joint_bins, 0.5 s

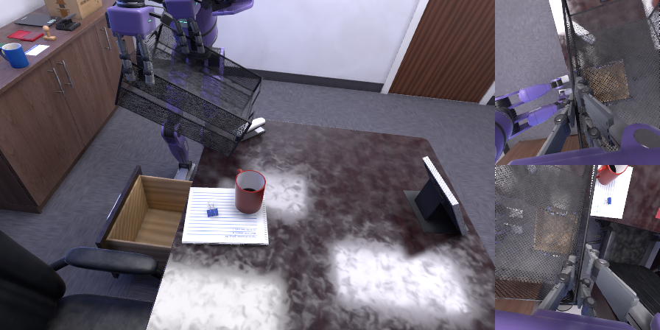R joints 141 45 -93 81 -72 82 -26, 656 42 1084, 15 2 -99, 99 -1 15, 9. L joints 128 73 -72 132 117 -98 -4, 388 118 1060, -10 14 -99, 99 -4 -11, 6. Torso joints 387. Camera 1366 374 1485, -72 -3 -69, -10 99 7

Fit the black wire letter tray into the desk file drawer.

121 173 123 152 124 125 111 0 134 68 126 98 121 130 154 0 128
